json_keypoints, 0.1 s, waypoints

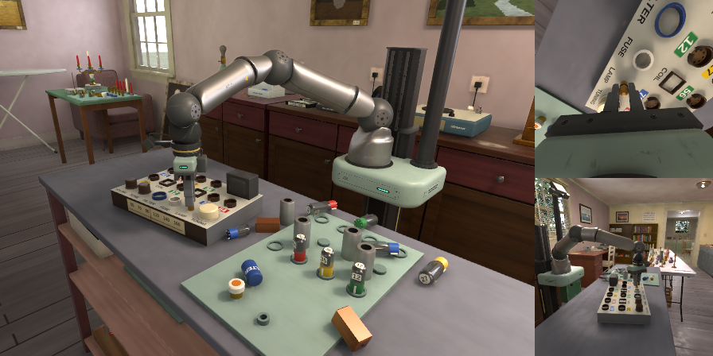R 690 -127 81, 0 0 -100, -66 -75 0, 16. Base. Camera 1118 555 460, -67 -65 -37, -70 71 2
{"arm": {"points": [690.5, -127.1, 200.9, 702.0, -113.2, 80.9, 678.0, -140.1, 80.9]}, "base": [0.0, 0.0, 0.000]}

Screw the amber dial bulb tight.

{"arm": {"points": [689.9, -127.0, 202.0, 704.9, -119.3, 82.0, 674.3, -133.5, 82.0]}}
